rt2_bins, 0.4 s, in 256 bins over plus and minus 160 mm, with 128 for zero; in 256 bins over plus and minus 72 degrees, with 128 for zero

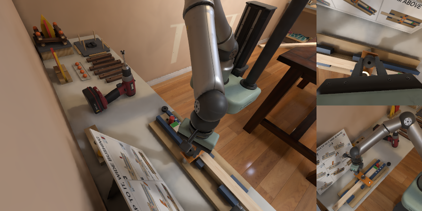R 488 255 102, 0 0 -100, 34 -94 0, 31. Base. Camera 767 381 588, -46 -52 -71, -80 60 8

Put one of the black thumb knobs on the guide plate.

0 128 128 124 128 128 79 202 128 128 128
